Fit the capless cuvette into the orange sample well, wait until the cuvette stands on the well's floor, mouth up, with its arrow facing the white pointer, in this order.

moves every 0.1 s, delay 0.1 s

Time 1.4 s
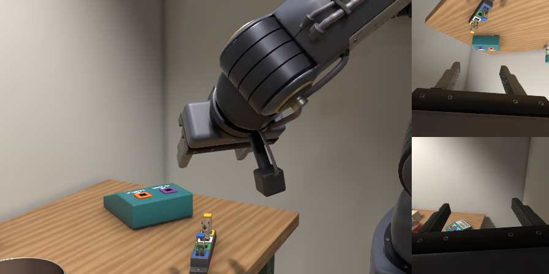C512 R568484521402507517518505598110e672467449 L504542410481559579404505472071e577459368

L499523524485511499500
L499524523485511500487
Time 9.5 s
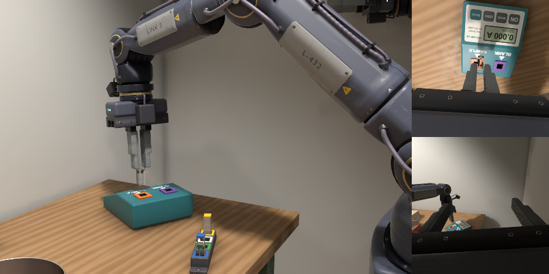C512 R568484521402507517518505598110e672467448 L471564475505599491583500555012e521484427

L501499499
hold
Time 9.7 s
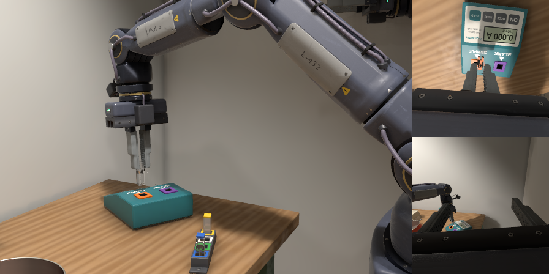C512 R568484521402507517518505598110e672467448 L471564476506599491584500555012e521485428

L501499498
L503500491
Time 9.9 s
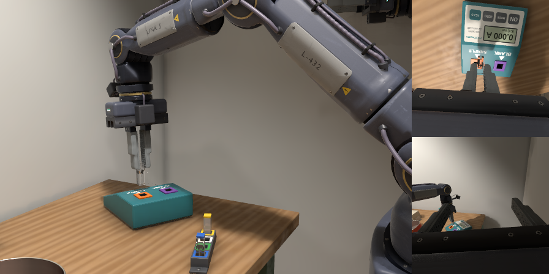C512 R568484521402507517518505598110e672467448 L471564475506599491583500555012e521484427

L505501484
L506504484
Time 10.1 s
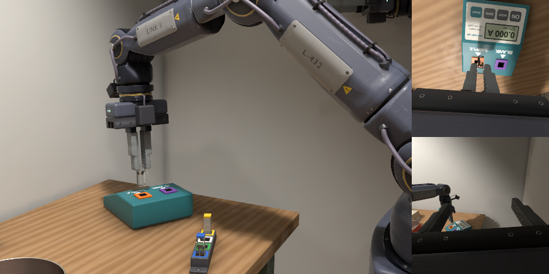C512 R568484521402507517518505598110e672467448 L471564473506599491583500555012e521484426

L504506489
L502504494500501500500
